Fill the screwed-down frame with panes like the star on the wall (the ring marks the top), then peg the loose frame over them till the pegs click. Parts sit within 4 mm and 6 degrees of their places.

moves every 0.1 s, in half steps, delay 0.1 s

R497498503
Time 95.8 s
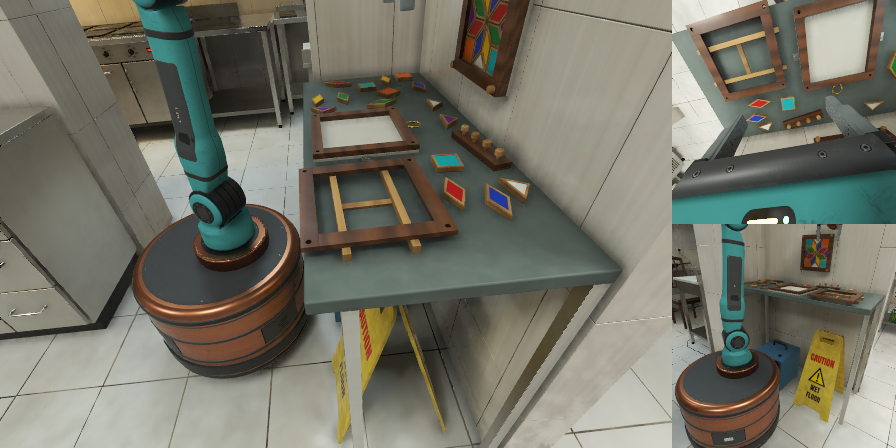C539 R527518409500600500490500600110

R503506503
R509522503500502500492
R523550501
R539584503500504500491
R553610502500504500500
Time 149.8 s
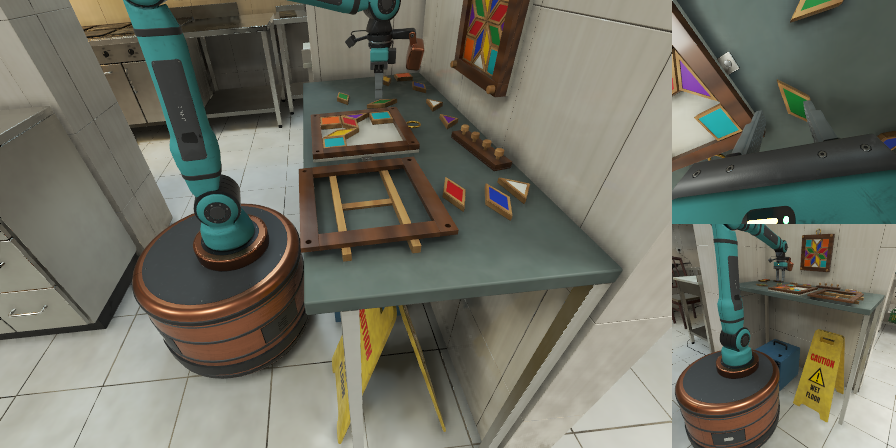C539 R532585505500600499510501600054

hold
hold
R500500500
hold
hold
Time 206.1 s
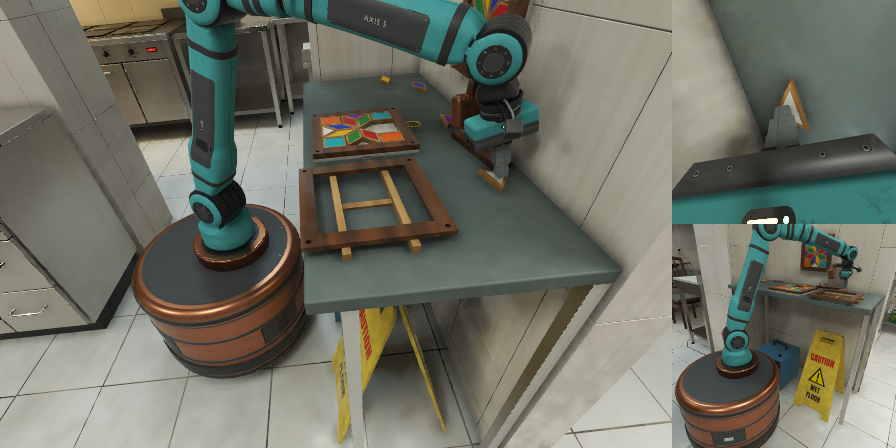C539 R579590391526597502404526490000

R493464511
R495454504
R497464503
hold
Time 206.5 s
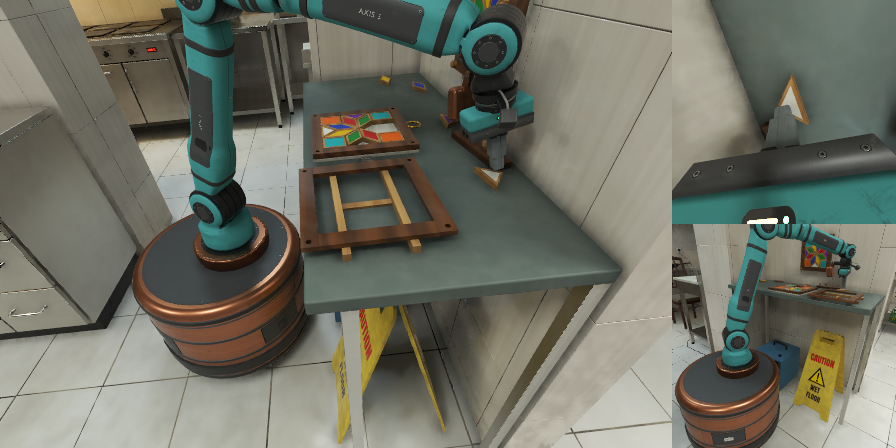C539 R577586393526597502404526490000

hold
hold
hold
R498494501499498504540
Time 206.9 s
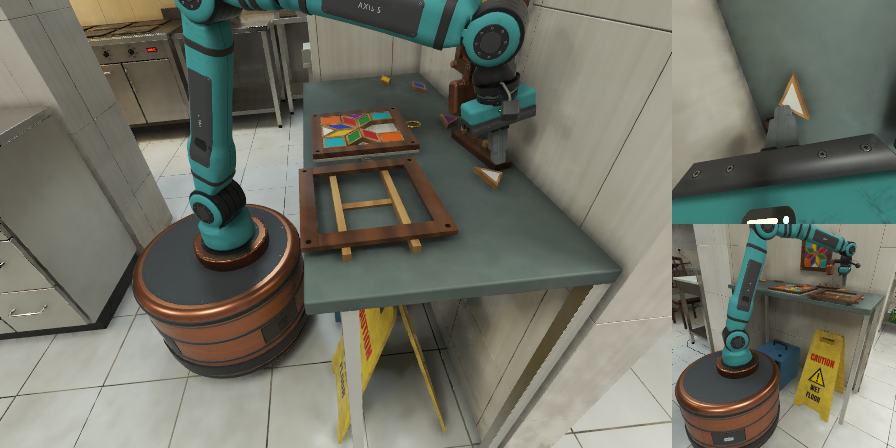C539 R577584393526597502404526490000

R498494501499494511540
R498494501498488521540
R499496503497484530527
R499498503496480533500
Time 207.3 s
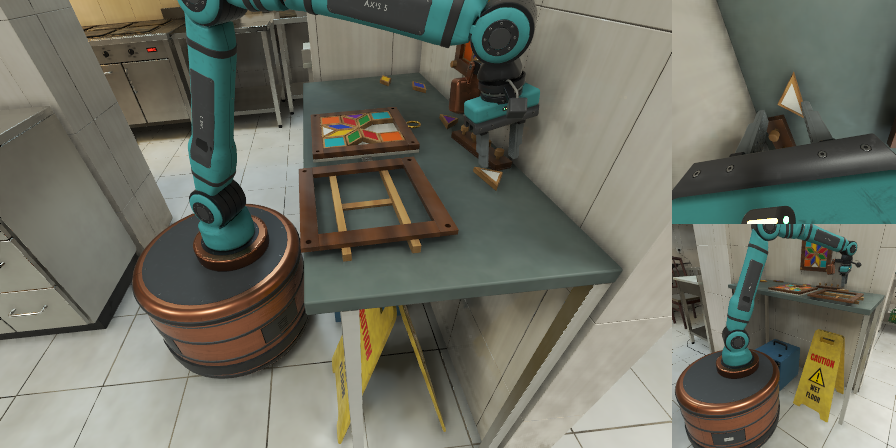C539 R577584393517599502403517485056

R499504503494482533500
R498508501495486525500
R499510503497492516500
R497506503498496507500
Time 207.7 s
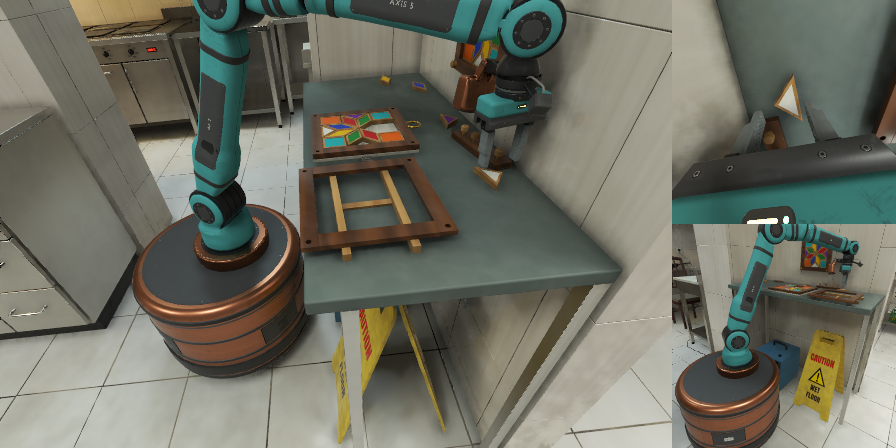C539 R578585393501600501403502476056

hold
hold
R498498501
hold
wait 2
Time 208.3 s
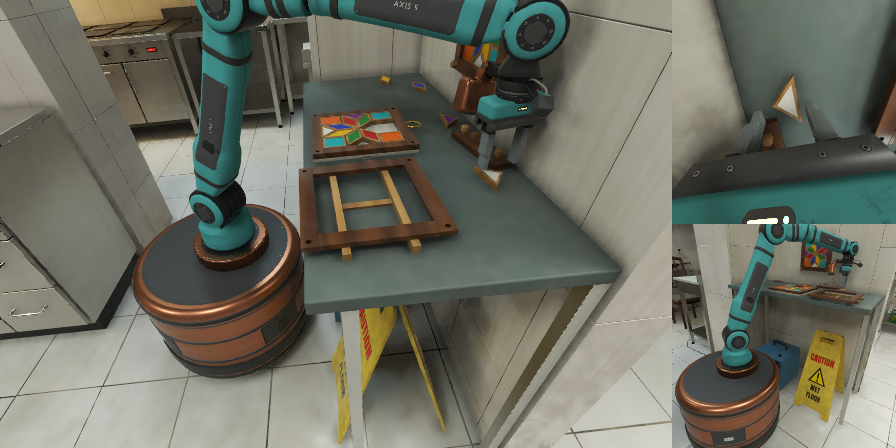C539 R577586393500600500403500476056

R498504501
R496512501
R496520499
R496522499500498500500
R497522499
